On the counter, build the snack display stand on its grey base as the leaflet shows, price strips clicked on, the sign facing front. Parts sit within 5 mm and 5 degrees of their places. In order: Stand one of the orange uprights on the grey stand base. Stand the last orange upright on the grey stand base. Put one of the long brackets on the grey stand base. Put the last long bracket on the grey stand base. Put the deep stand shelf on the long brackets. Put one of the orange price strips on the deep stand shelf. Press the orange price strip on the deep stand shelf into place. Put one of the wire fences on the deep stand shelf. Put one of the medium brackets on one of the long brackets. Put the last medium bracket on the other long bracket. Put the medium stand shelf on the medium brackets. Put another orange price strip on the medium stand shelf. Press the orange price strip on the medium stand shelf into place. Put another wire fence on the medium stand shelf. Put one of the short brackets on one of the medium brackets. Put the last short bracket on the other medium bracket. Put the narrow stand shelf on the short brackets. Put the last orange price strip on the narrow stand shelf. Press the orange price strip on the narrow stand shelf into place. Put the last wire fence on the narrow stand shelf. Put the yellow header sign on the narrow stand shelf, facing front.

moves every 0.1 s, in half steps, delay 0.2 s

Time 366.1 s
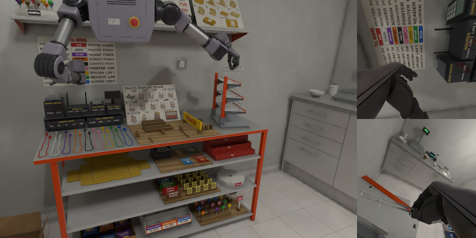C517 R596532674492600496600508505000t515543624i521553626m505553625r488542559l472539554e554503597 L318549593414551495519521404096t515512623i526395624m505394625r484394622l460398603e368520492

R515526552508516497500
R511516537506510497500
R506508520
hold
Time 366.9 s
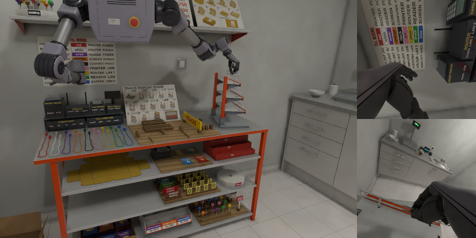C517 R601541689492600506599508490000t515543624i521553626m505553625r488542559l472539554e540503617 L318549593414551495519521404096t515512623i526395624m505394625r484394622l460398603e368520492

hold
hold
hold
hold
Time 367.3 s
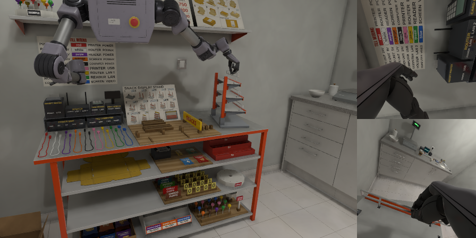C517 R601541689493600506599508490000t515543624i521553626m505553625r488542559l472539554e539503617 L318549593414551495519521404096t515512623i526395624m505394625r484394622l460398603e368520492

hold
hold
hold
R499500499
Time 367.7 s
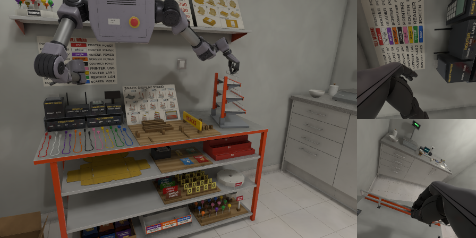C517 R601541689493600506599508490000t515543624i521553626m505553625r488542559l472539554e539503617 L318549593414551495519521404096t515512623i526395624m505394625r484394622l460398603e368520492

hold
hold
hold
R499500501500504500500
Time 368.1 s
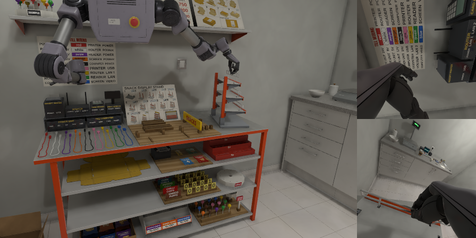C517 R601541689493600506599508490000t515543624i521553626m505553625r488542559l472539554e540504617 L318549593414551495519521404096t515512623i526395624m505394625r484394622l460398603e368520492

R497504500500506500500
R497508500
R499514499500502500500
R499518499
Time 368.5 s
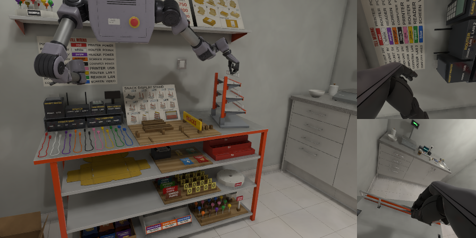C517 R600541689493600507599508488000t515543624i521553626m505553625r488542559l472539554e539503617 L318549593414551495519521404096t515512623i526395624m505394625r484394622l460398603e368520492

R499520499
R497520500
R497518500
R497512500
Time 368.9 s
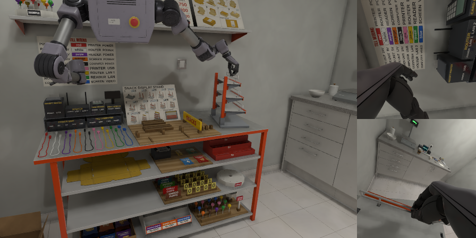C517 R600544689493600507599508487000t515543624i521553626m505553625r488542559l472539554e538505617 L318549593414551495519521404096t515512623i526395624m505394625r484394622l460398603e368520492

hold
hold
hold
hold
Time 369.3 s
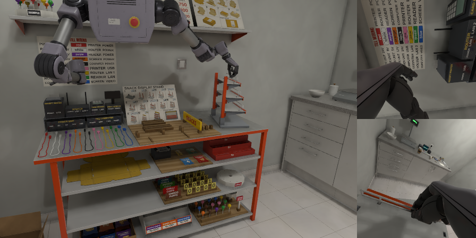C517 R600547689493600507599508487000t514544624i521553626m505553625r488542559l472539554e538505617 L318549593414551495519521404096t515512623i526395624m505394625r484394622l460398603e368520492

Rt501503499i500497499m500500499
Rt501497499i500502499m500504500r500499503l500499502
Rt501490500i501508500m500508501r500498506l500499504
Rt500488500i501509500m500509501r500498507l500499505
Rl500499504
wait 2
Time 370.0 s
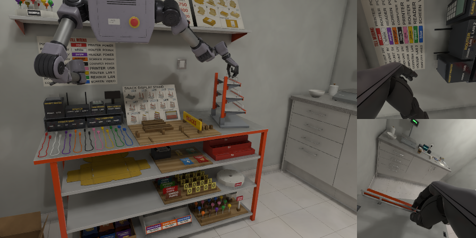C517 R600547689493600507599508487009t515536624i522560625m505560625r489540565l473538557e538505617 L318549593414551495519521404096t515512623i526395624m505394625r484394622l460398603e368520492

hold
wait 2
R500484500
R499466501
R486454500499498496500
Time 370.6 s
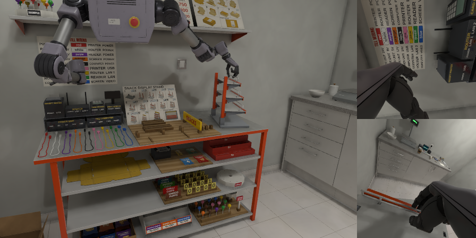C517 R600547689493600507599508487017t515531624i522563626m505563625r489540566l473537559e538505617 L318549593414551495519521404096t515512623i526395624m505394625r484394622l460398603e368520492

R466456500494494492500
R439480493489490486500
R417504487483488483500
R407530480480488483500
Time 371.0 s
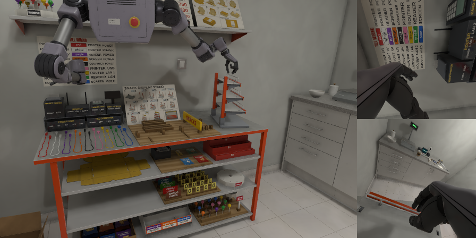C517 R597539689496600505599505489017t515531624i522563626m505563625r489540566l473537559e539506615 L318549593414551495519521404096t515512623i526395624m505394625r484394622l460398603e368520492

R405546476482490484500t500498500i500502500m500501500
R414558470484490487500t500497500i500503500m500502500
R419564467484490490500
R428568465484490493500
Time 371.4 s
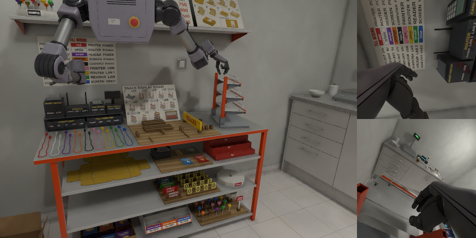C517 R579543684509599494600491497017t515531624i522563626m505563625r489540566l473537559e530518611 L318549593414551495519521404096t515512623i526395624m505394625r484394622l460398603e368520492

R429570463484488496500m500501500
R432572460486488497500
R436572462487488499500
R438576460486488500500
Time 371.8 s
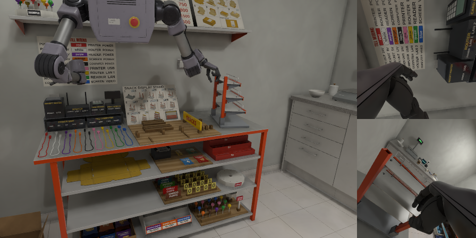C517 R564556676516597484599485507022t515528624i522566626m505565625r489540566l473537559e519529603 L318549593414551495519521404096t515512623i526395624m505394625r484394622l460398603e368520492

R439576459484488501500
R441574457486488503500
R441576455486488503500
R441576455486488506500
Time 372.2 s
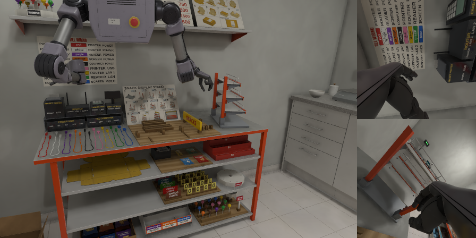C517 R551572667519595476597485517022t515528624i522566626m505566625r489540566l473537559e510536594 L318549593414551495519521404096t515512623i526395624m505394625r484394622l460398603e368520492

R445574456486488506500
R446572455487486507500
R446572455489486508500
R452564460490488507500
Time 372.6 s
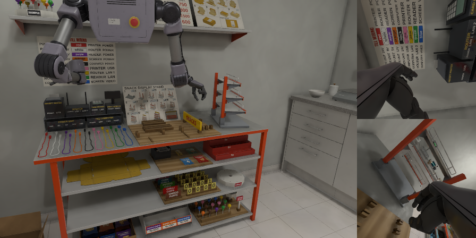C517 R539587658519593468596490527022t515528624i522566626m505566625r489540566l473537559e500541585 L318549593414551495519521404096t515512623i526395624m505394625r484394622l460398603e368520492

R462554467490490507500
R472542475493492507500
R479532482
R490518490499498501500
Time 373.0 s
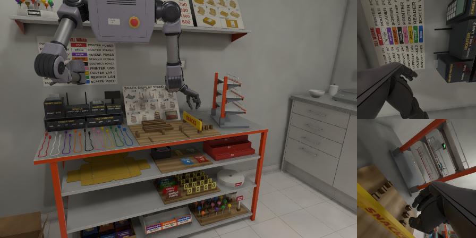C517 R529601649517591462593497536022t515528624i522566626m505566625r489540566l473537559e493543578 L318549593414551495519521404096t515512623i526395624m505394625r484394622l460398603e368520492

R496506496
R500500500
hold
hold
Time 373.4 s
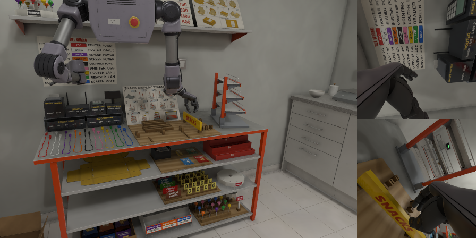C517 R526605646517590460593500538022t515528624i522566626m505566625r489540566l473537559e491543576 L318549593414551495519521404096t515512623i526395624m505394625r484394622l460398603e368520492

R501516501500500503500
R501534501
R501542499
R499542499
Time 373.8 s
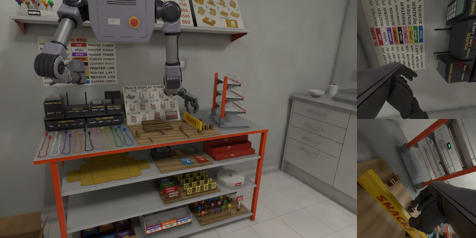C517 R526607646515591460593501538022t515528624i522566626m505566625r489540566l473537559e492543576 L318549593414551495519521404096t515512623i526395624m505394625r484394622l460398603e368520492

R500540500
R499534501
R500520500
hold
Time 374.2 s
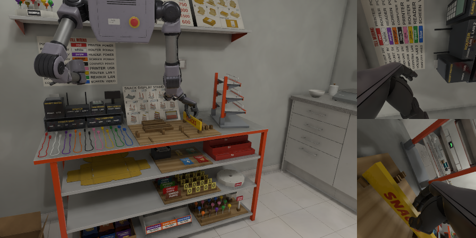C517 R526616646515590460593501538022t515528624i522566626m505566625r489540566l473537559e491543579 L318549593414551495519521404096t515512623i526395624m505394625r484394622l460398603e368520492

hold
Rt500501500i500497500m500498500
R500500500t500504500i499494500m500495500
Ri499494500m500495500
Rt500504500i499494499m500495500
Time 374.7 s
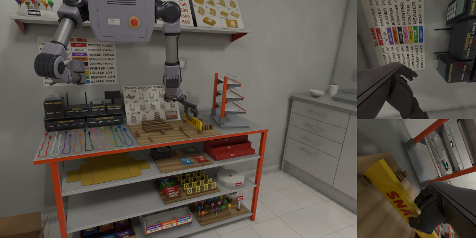C517 R526618646515591460593501538022t515528624i522565626m505565625r489540566l473537559e491543580 L318549593414551495519521404096t515512623i526395624m505394625r484394622l460398603e368520492

Rt500504500i499493499m500495500
Rm500495500
Rt500499500i500501500m500495500
Rt501502499i500499499m500499499
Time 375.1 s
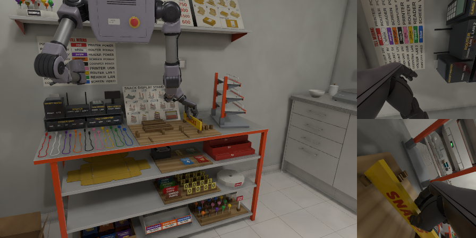C517 R526618646515591460593501538011t515533624i521558625m505559625r489540566l473537559e491543580 L318549593414551495519521404096t515512623i526395624m505394625r484394622l460398603e368520492

Rt501510497i500495498m500497498r500501498l500500499
Rt502518494i499491497m500494496r500500497l500500497
Rt502521493i499489497m500491496r500500497
Rr500500497l500500497
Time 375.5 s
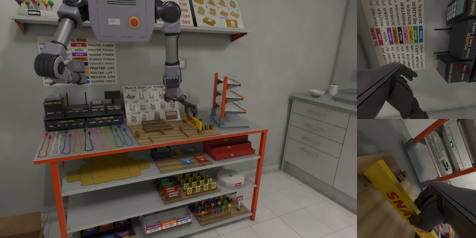C517 R526618646515591460593501538009t515533624i521557625m505557625r489540566l473537559e491543580 L318549593414551495519521404096t515512623i526395624m505394625r484394622l460398603e368520492

Ri499490496m500491496r500500497l500500498
Rr500500497l500500498
Rr500500497l500500498
R500498500
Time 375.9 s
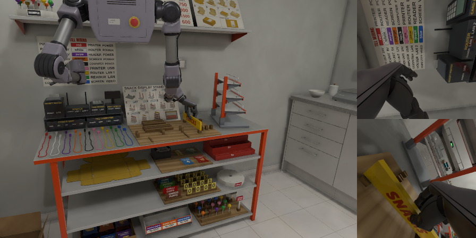C517 R526618646515591461593501538007t514534624i521556626m505556625r489540562l473537556e491543580 L318549593414551495519521404096t515512623i526395624m505394625r484394622l460398603e368520492

R500484500r500501497l500501498
R500468500
R500458500
R501454501499500501500i499489496r500501499l500501499
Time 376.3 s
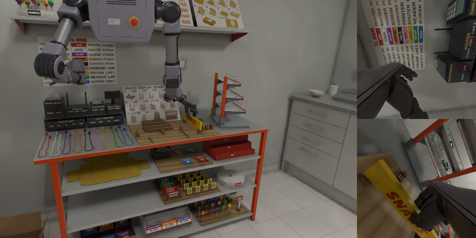C517 R526616646515591460593501538007t514534624i521556625m505556625r489540559l473538553e491543579 L318549593414551495519521404096t515512623i526395624m505394625r484394622l460398603e368520492

R507450507499494507500
R516446513499486516500
R524444521500478520500r500501499l500501499
R524444530500474523500
